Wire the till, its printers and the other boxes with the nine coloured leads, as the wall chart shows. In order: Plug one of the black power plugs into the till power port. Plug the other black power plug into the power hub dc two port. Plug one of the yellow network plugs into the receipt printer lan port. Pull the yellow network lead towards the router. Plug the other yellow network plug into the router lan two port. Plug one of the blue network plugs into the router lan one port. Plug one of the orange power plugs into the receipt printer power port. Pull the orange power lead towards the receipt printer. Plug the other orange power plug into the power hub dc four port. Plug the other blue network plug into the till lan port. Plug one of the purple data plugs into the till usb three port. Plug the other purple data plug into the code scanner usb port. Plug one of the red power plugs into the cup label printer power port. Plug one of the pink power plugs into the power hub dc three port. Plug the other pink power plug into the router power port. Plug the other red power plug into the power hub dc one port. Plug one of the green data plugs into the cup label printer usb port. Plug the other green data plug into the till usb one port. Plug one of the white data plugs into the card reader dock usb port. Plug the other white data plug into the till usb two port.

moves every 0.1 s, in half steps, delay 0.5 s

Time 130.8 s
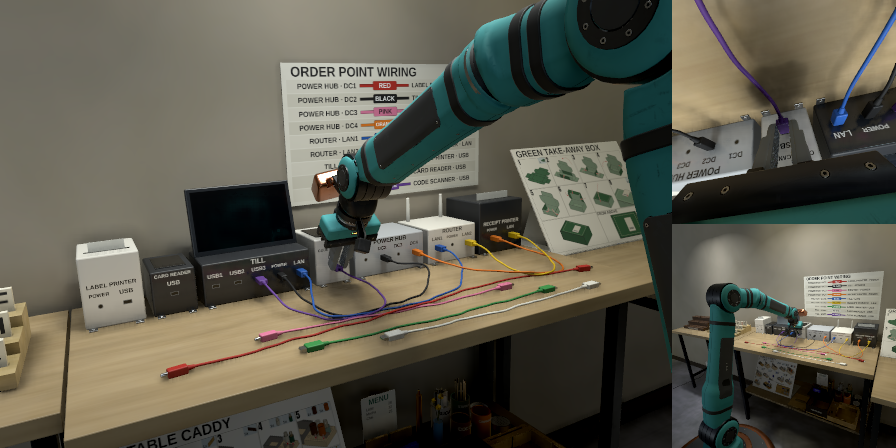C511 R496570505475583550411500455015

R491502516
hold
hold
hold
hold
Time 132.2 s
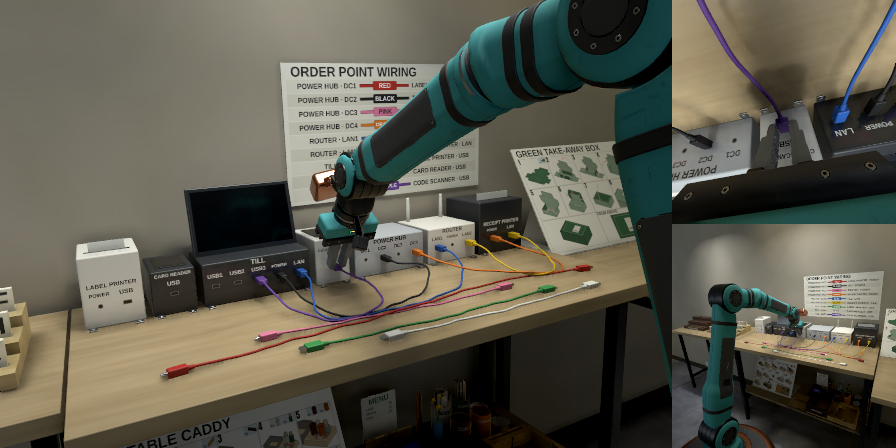C511 R496570506476584548411500455015

R500498500
R501496498
R501496496
hold
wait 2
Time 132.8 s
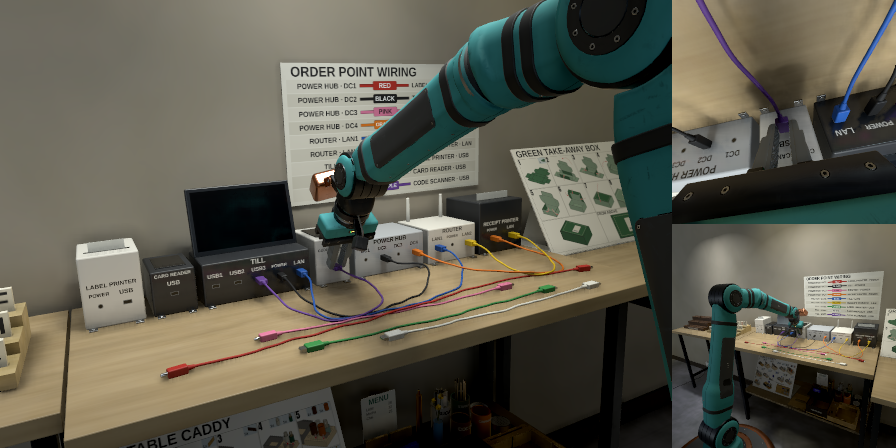C511 R496570506475584549411500455015

R501496498500500500514
hold
hold
hold
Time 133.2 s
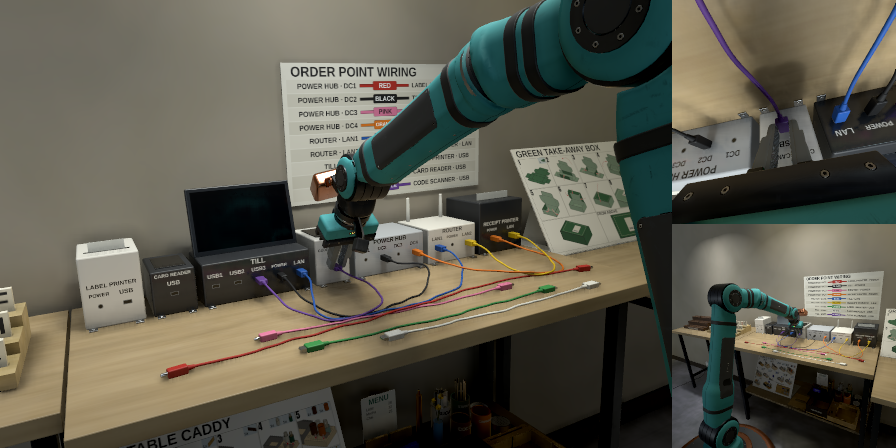C511 R496570506475583550411500455015

R503492493
R505478478500496500500
R507460457502490500489
R503448434502480501500
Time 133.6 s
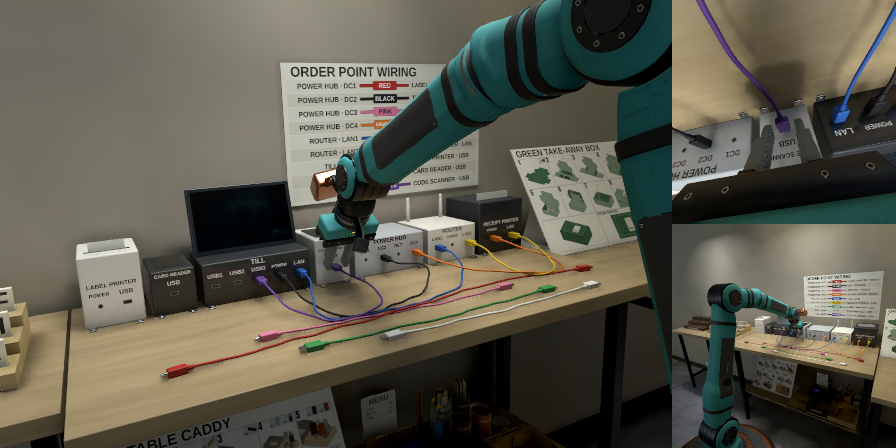C511 R496570506475583550411500455029

R495446415502468501500
R480460404500460502500
R465472399500454502500
R450484401500450500500
R441494403500448500500
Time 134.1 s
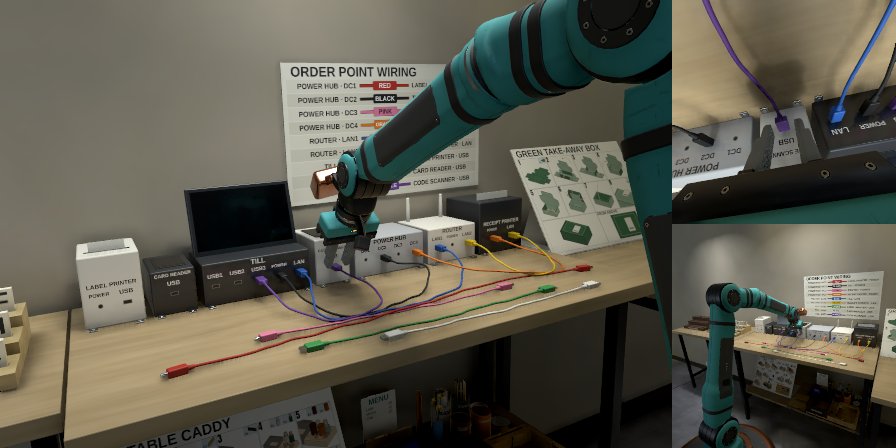C511 R496568504474583550411500454023

R437496404500448500500
R435500404498448500500
R435498404499450502500
R435498406499450502500
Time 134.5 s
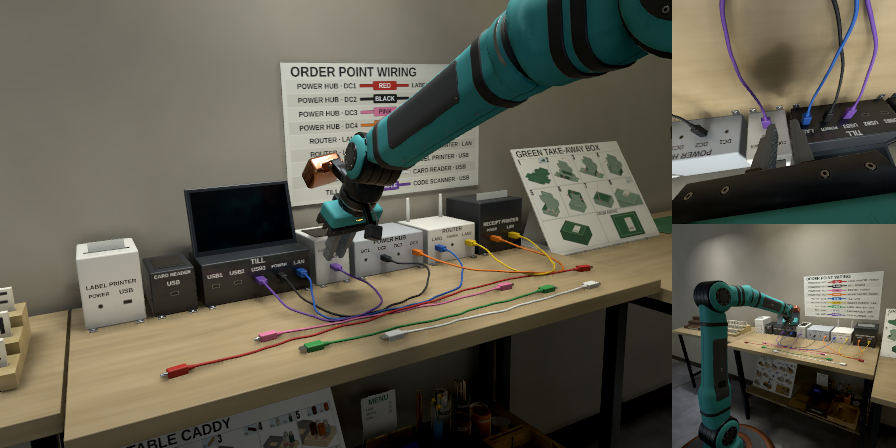C511 R494561490464582545422500438018

R433500405499450502500
R435500404498448500500
R433498405500448500500
R435498404500448500500
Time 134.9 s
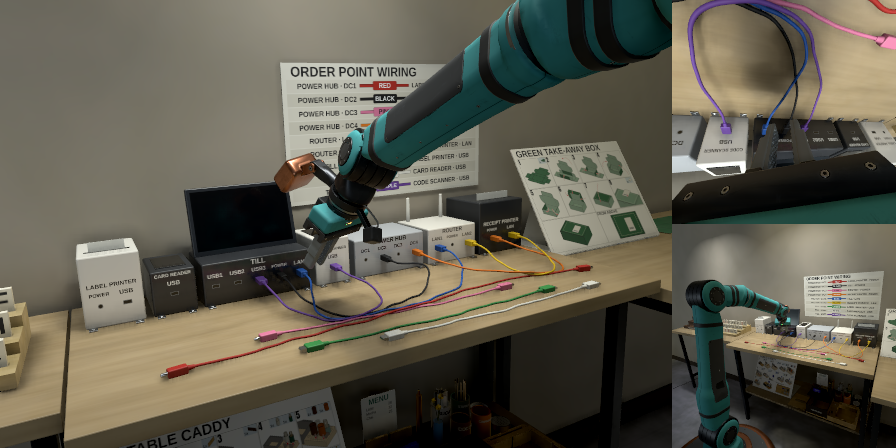C511 R485561475454582534442501419018

R435498404500448500500
R435498404498448500500
R435498404498448500500
R435498406498450500500
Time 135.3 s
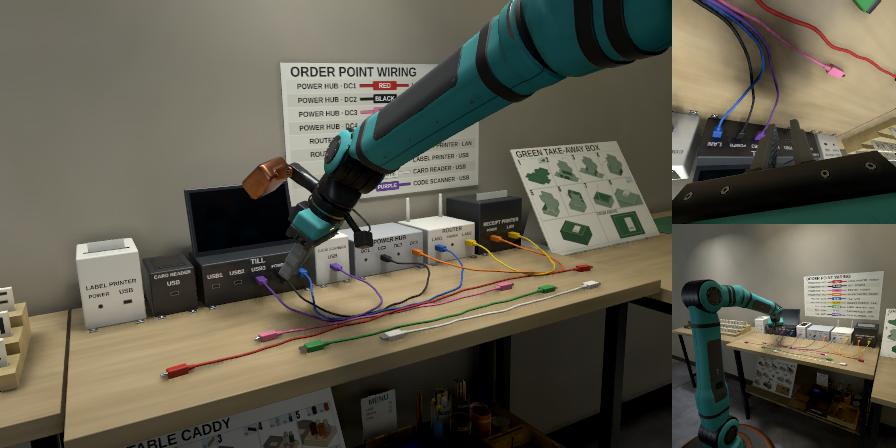C511 R474561460446582520466500406018

R437498406498450500500
R437500406498450500500
R437504406498448500500
R441510411498450500500
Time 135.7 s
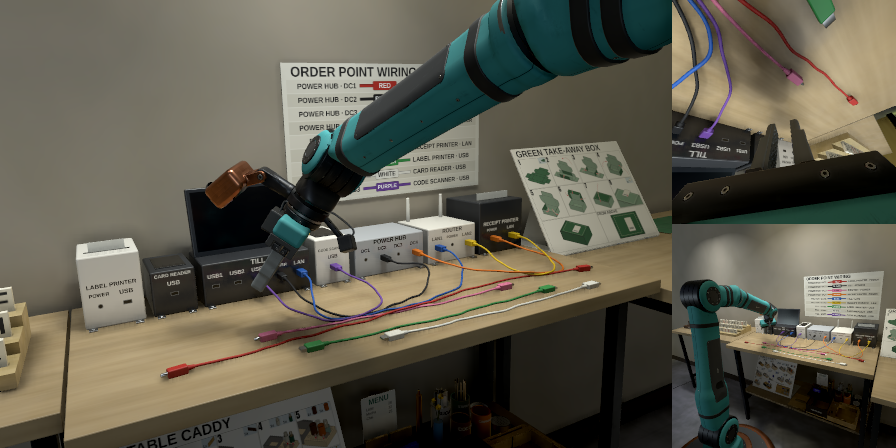C511 R464561445443582505493501400018

R447518420498452500500
R456524432498458500500
R468526450498468500500
R480522468498478500500
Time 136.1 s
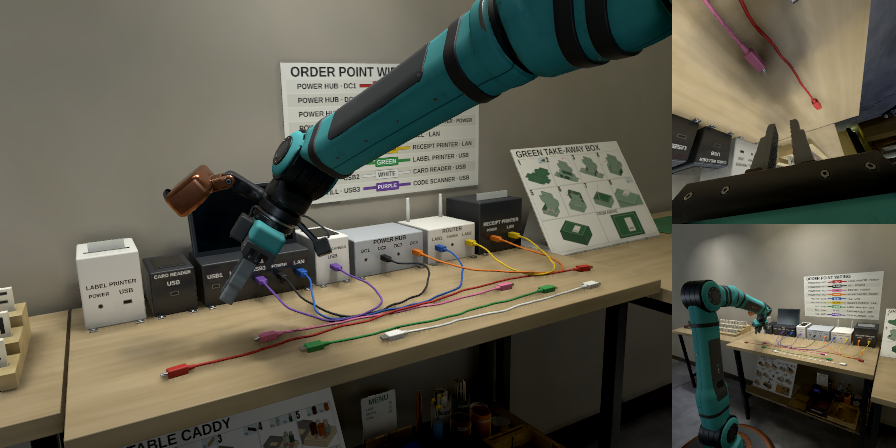C511 R454561430444582489520501402018

R492512481
hold
hold
hold
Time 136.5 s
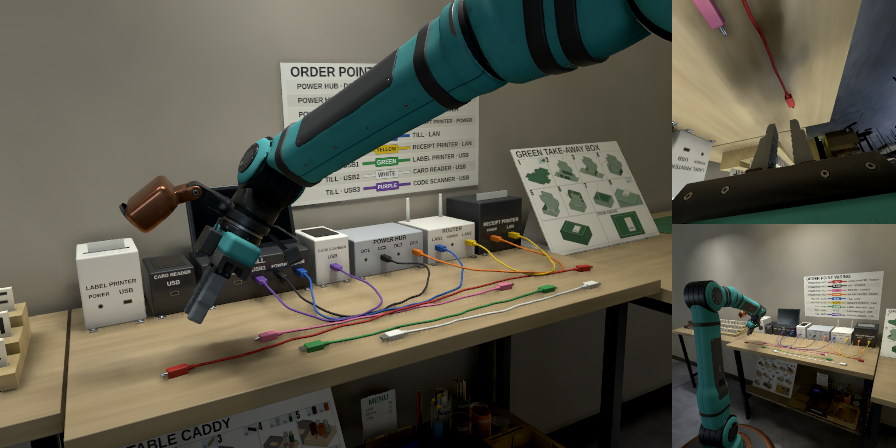C511 R445563417449582474545500411018

hold
hold
hold
R504496499
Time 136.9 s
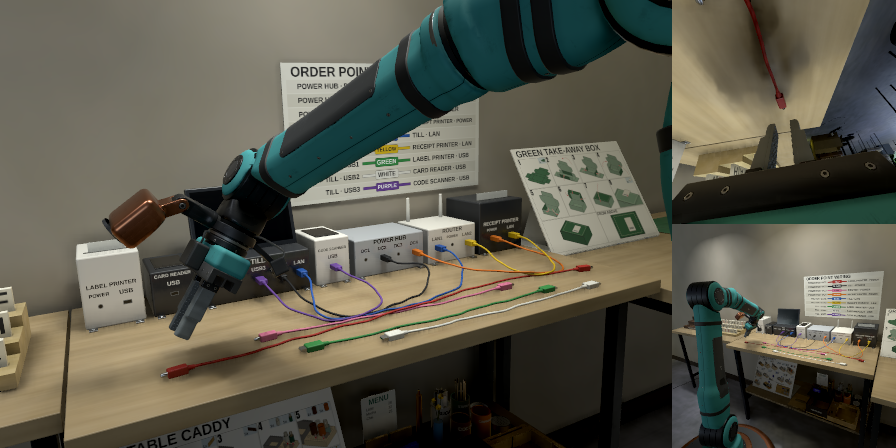C511 R442567413451582469553500415018

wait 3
R500512498
R499528496
R497544495502500500500
R497550495
R499548496
R500542498
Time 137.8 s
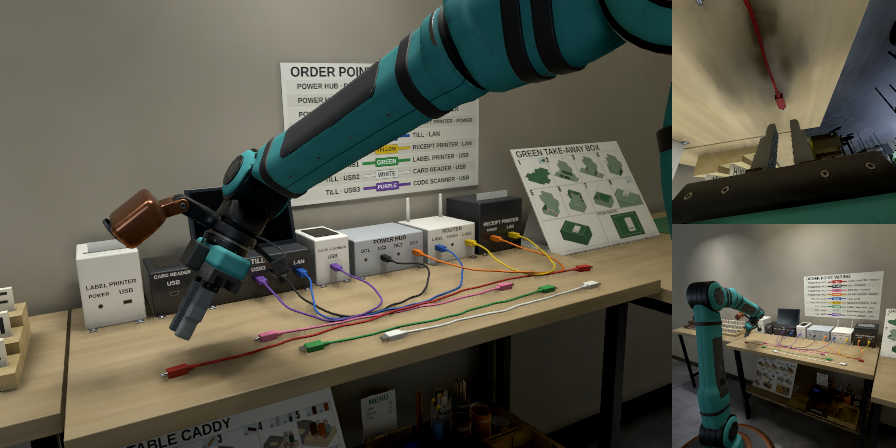C511 R443567413452582469553500416018

R501530498
R501520498
hold
hold
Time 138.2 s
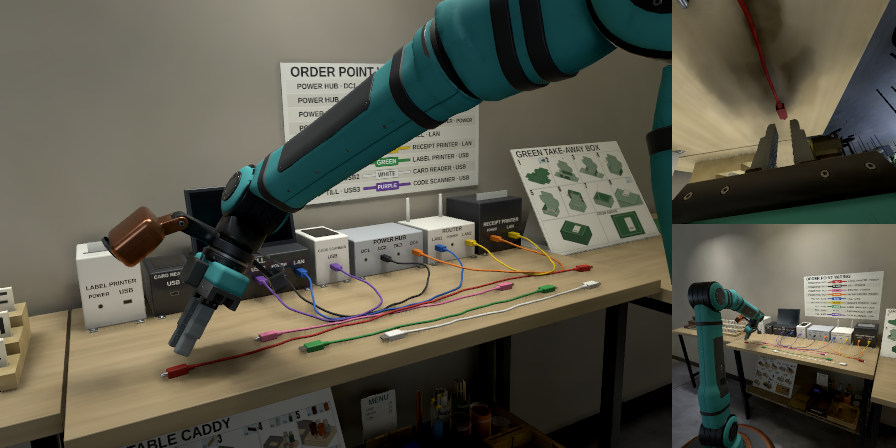C511 R442573413452582469554500416018

R502500500
R502498500500500500482
hold
hold
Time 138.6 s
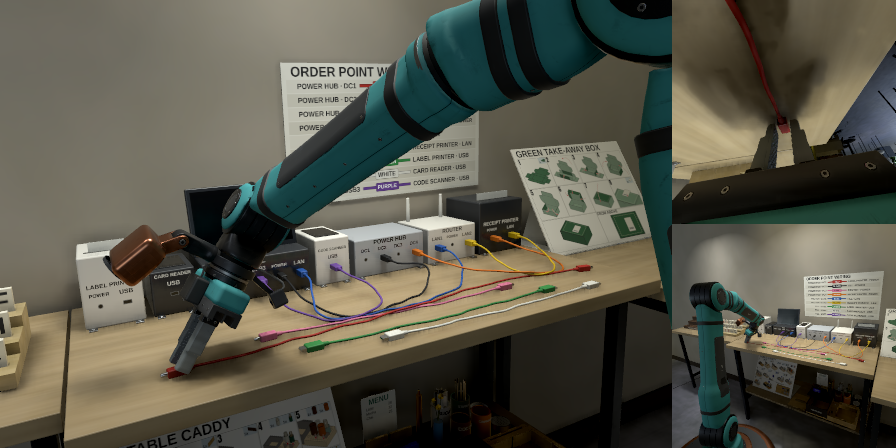C511 R442579412452582470553500415018

hold
hold
hold
R498482500500504500500
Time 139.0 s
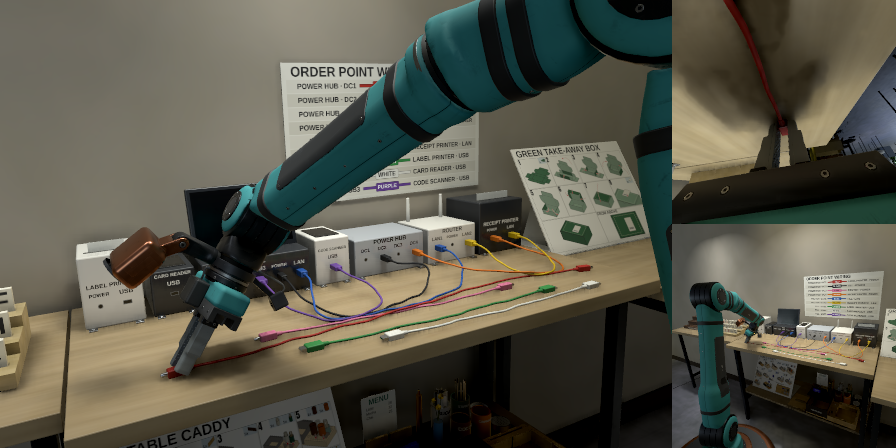C511 R442579412452582470553500416011

R493464504500508500500
R484440510500518502500
R475428518500528502500
R467428524500538502500
R461436527500544502500
R459456528500548502500
R457470528500550502500
R459484528500550502500
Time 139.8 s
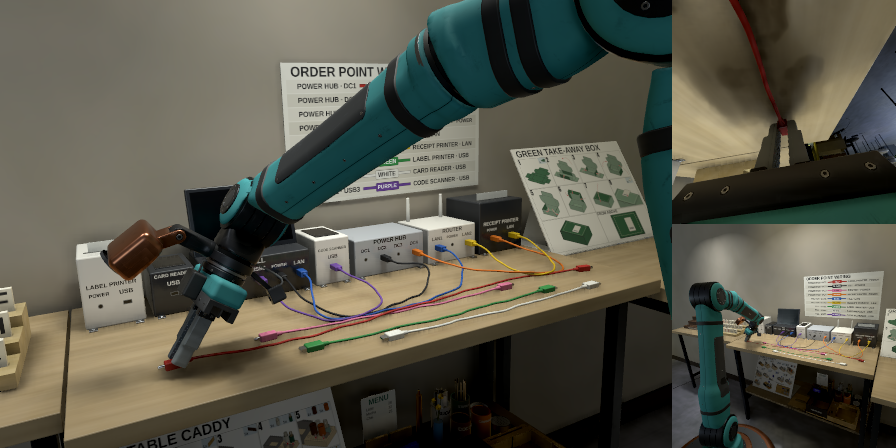C511 R441576413451582471550500414011

R459490528502550501500
R461492527502548501500
R462492529502548501500
R462492529500548502500
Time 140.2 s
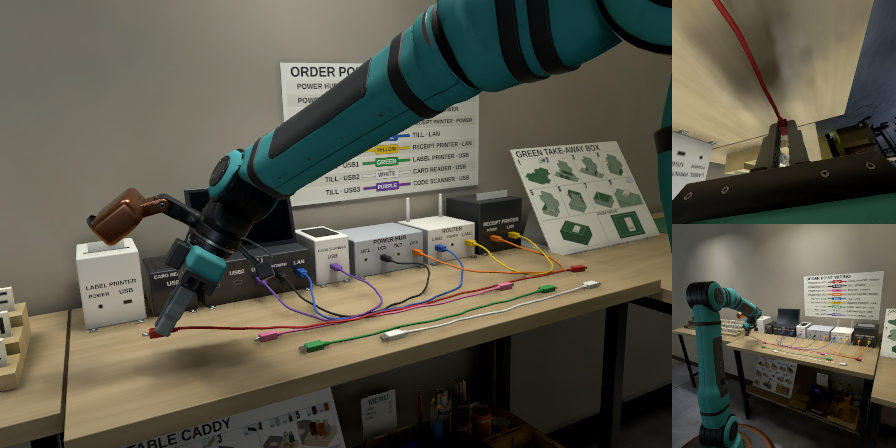C511 R435566417446582482530500405011

R459494528500550500500
R461494527500550500500
R461494527500548500500
R462492529502548501500
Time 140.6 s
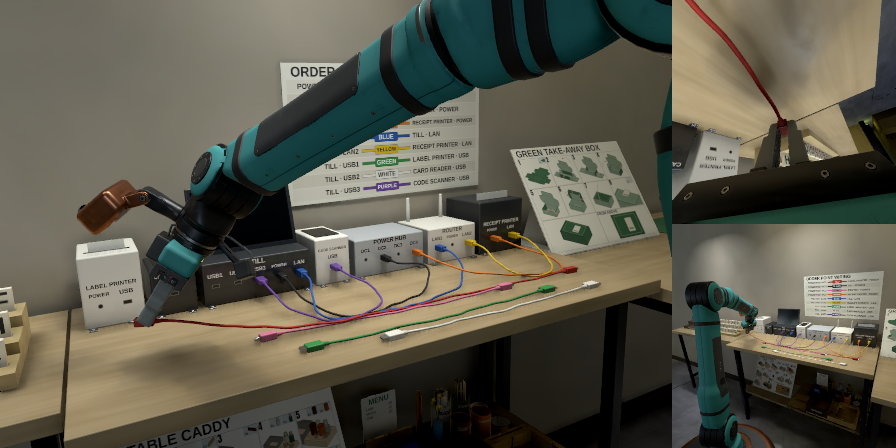C511 R428564422443582498503500400011

R462494529502548501500
R461496527502550501500
R461494527500550502500
R461492527500550502500
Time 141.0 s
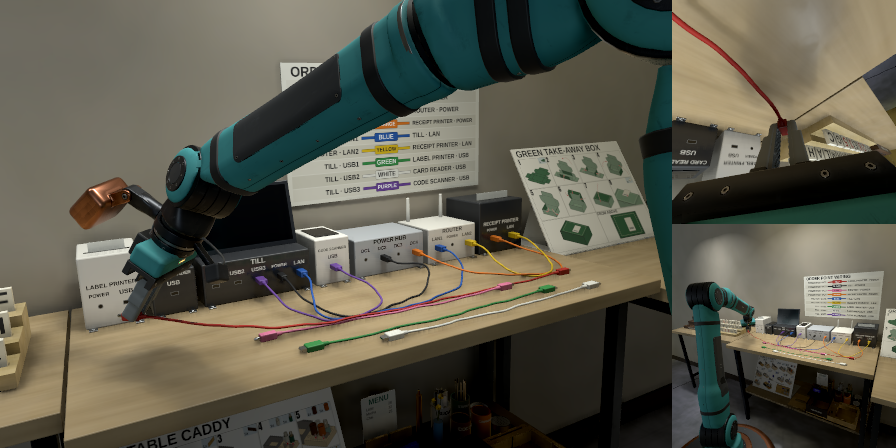C511 R421564426444582513477500403011

R462496529500550500500
R460502532500550500500
R461510536500550500500
R460524542500548500500
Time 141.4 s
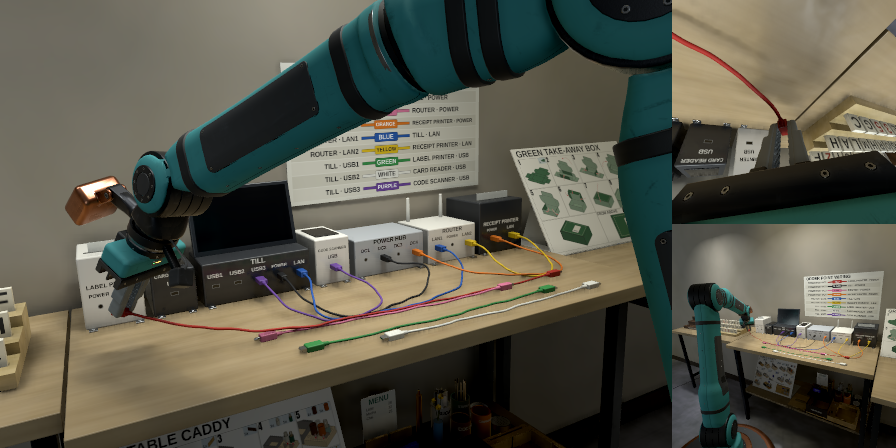C511 R415563431450582527452500412011

R461534546502546500500
R464536549502538500500
R470530546502530500500
R478518536500520502500
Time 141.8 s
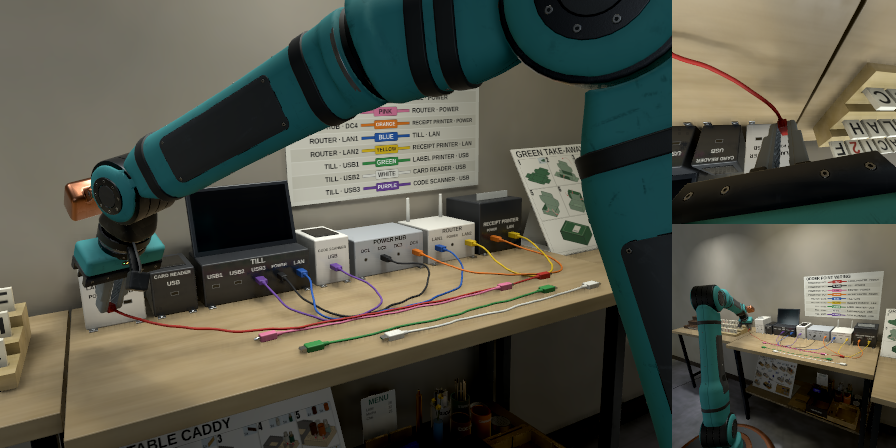C511 R408563435459582540431500428011

R487506524
R495500513
R499496506
hold
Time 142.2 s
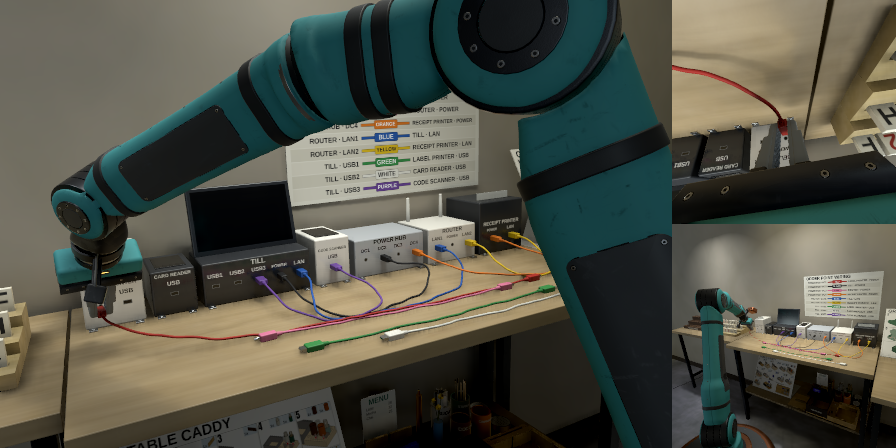C511 R402568442470582549415500448011

hold
hold
R498496511502500500500
R497498521
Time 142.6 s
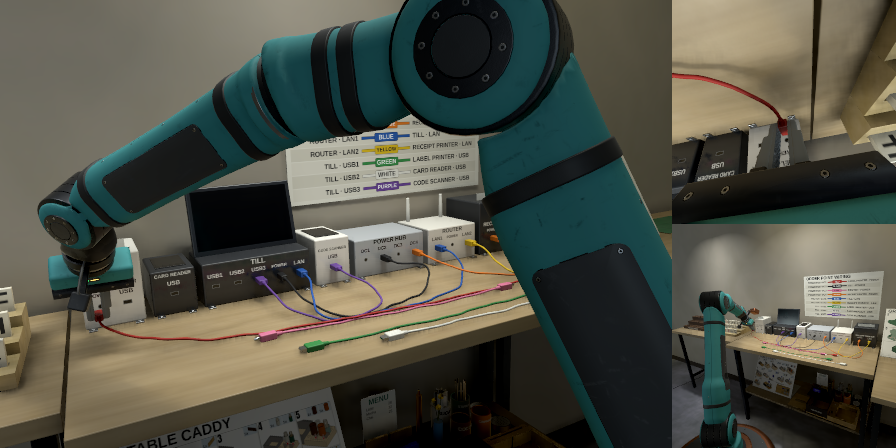C511 R399571447474582551411500455011

R493498530
R491498533
R491498531
R488498529
R489498523
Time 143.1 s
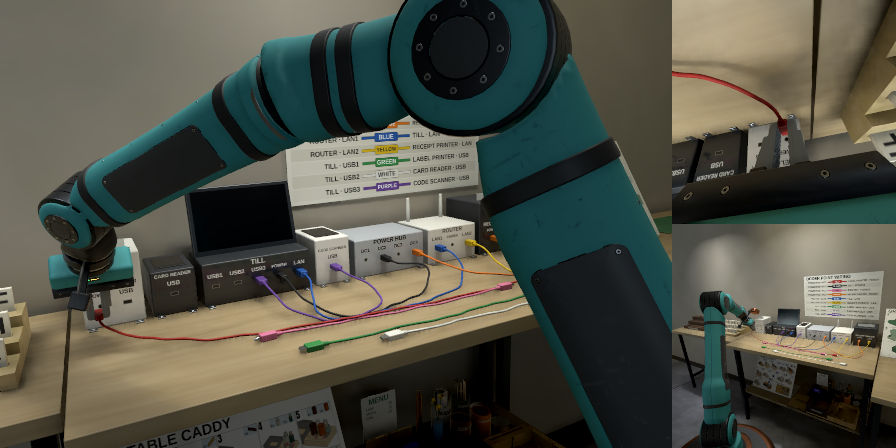C511 R398571448474582551411500455011

R490500521
hold
hold
hold
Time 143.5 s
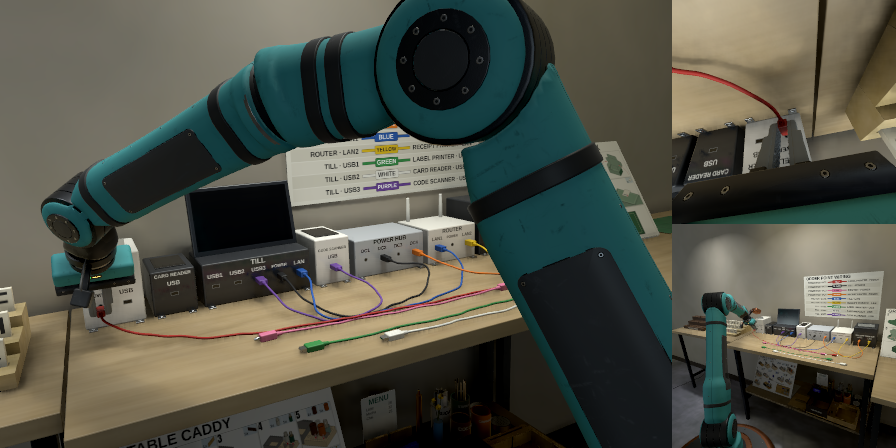C511 R397571453474582552411500455011

R497500505
R498498500
R501498498
R503496495
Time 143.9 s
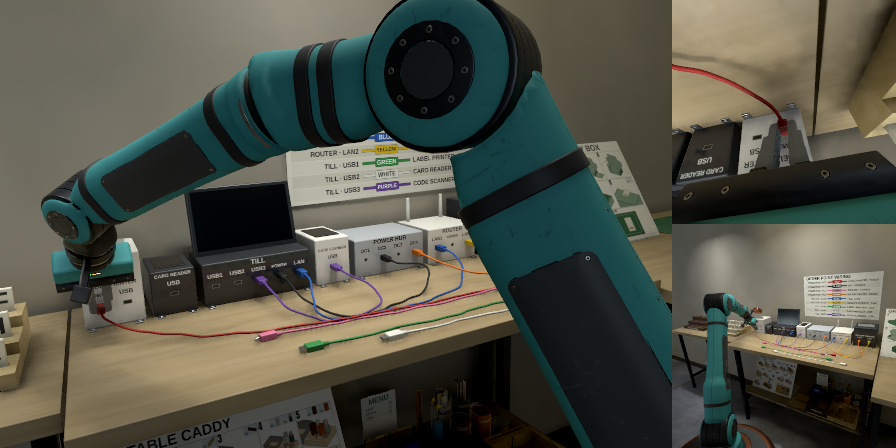C511 R396571455475582551410501456011

hold
hold
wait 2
R503496497500500500517
hold
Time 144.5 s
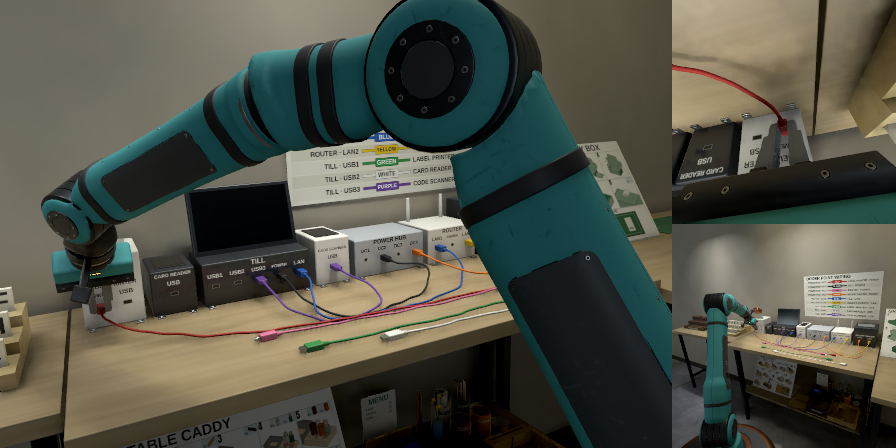C511 R396571455475582552410500455011

hold
R501496498
R503494497
R511482487500496500500
R523464474500492500490
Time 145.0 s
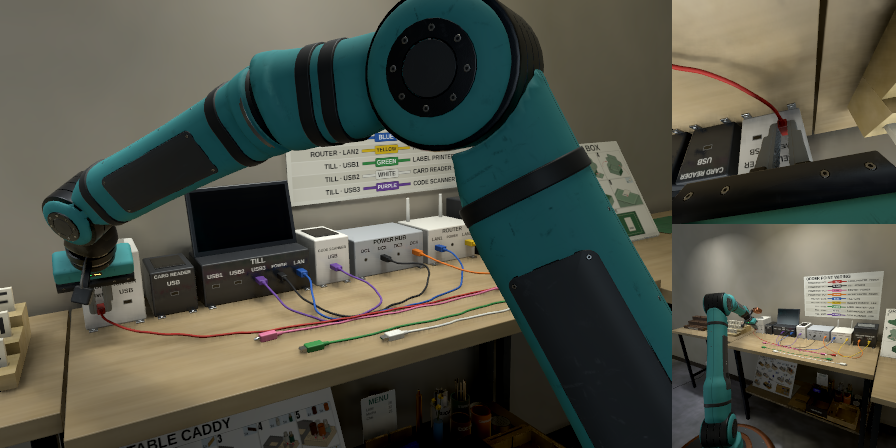C511 R396571455474581552411500455011

R542450460500482500500
R560444449500474500500
R573450452500464500500
R581462461498456500500
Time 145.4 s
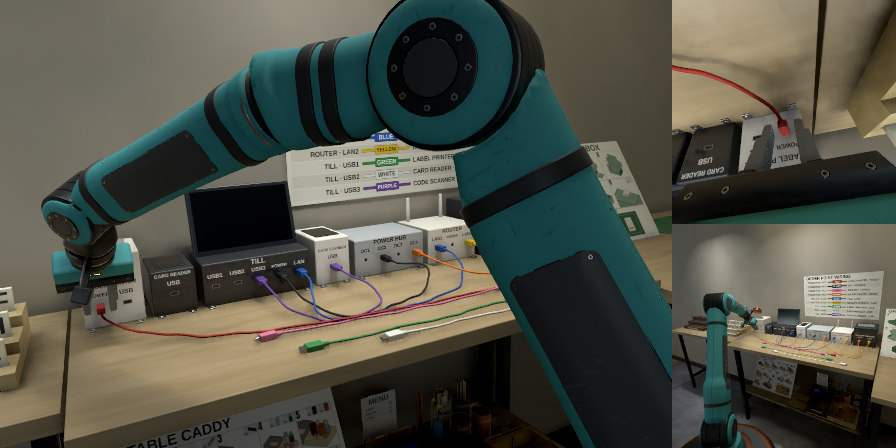C511 R396571455474582552411500455028

R580478473498452500500
R578490484498450500500
R575496489500450500500
R576498493500450500500
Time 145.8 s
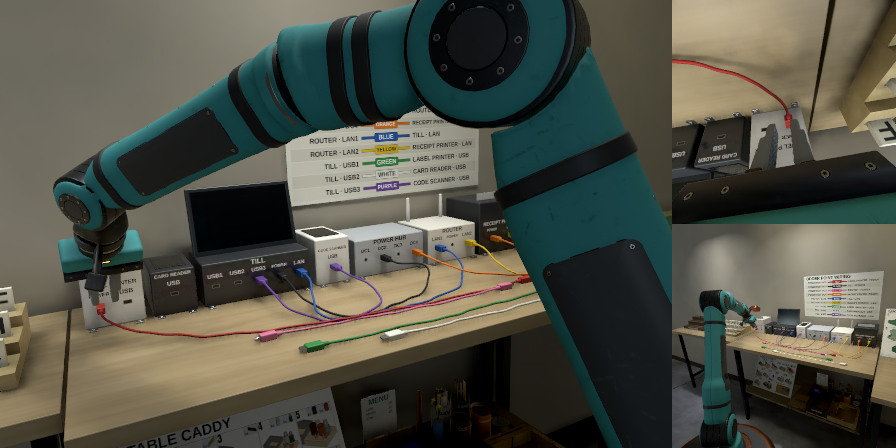C511 R402564449470582549415501447018

R576496493500450500500
R576496493500450500500
R576496491500450500500
R576498493500450500500
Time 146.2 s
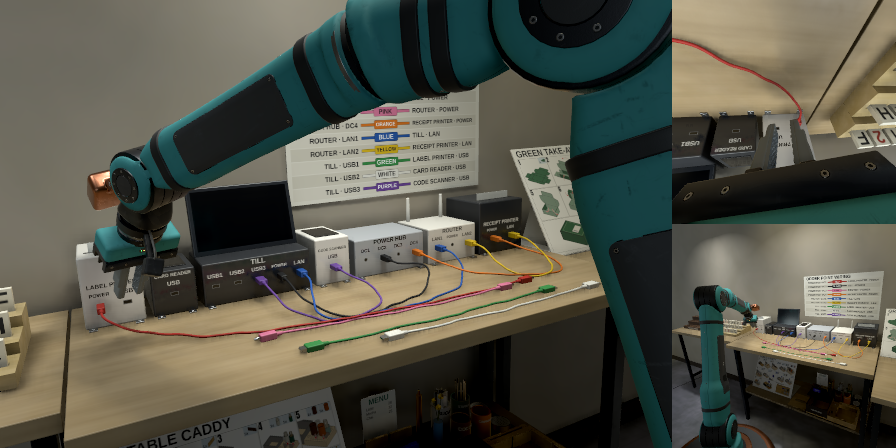C511 R414561445458582539432500427018

R576498491500450500500
R576498493500450500500
R576498491500450500500
R576496493500450500500
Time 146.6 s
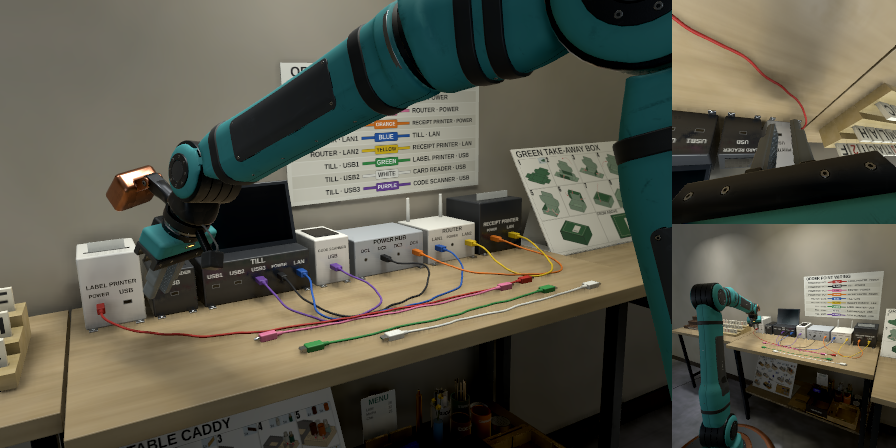C511 R426561444449582527454500411018

R576496491500450500500
R576498491500450500500
R576498493500450500500
R578498492498450499500
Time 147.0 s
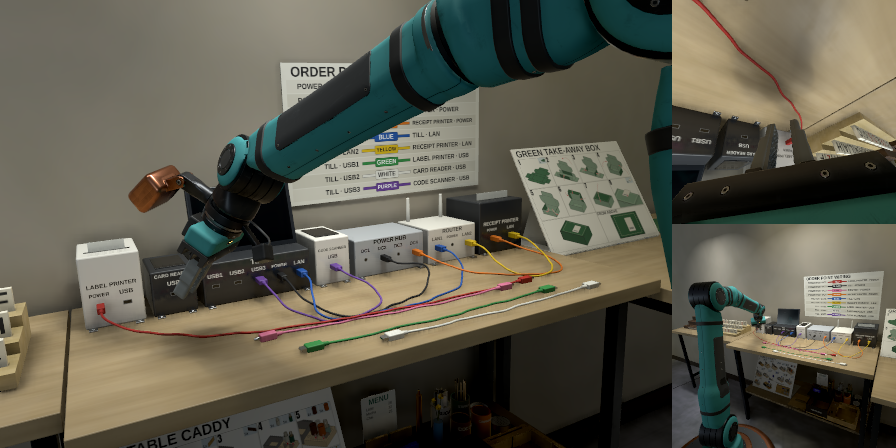C511 R438561443444582512479500402018

R576500493498452499500
R576506493498452499500
R574516493500454500500
R568524493500458500500
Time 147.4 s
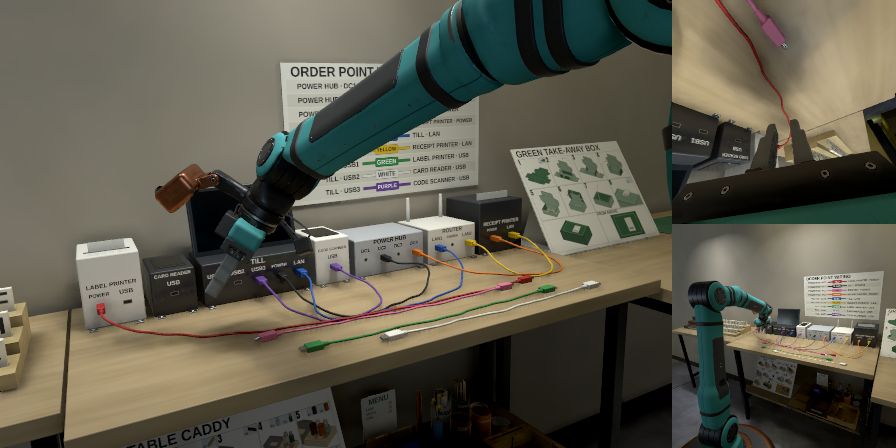C511 R449561442443582497506501400018

R556528493500466498500
R542524494500476498500
R524514497500486498500
R512506497
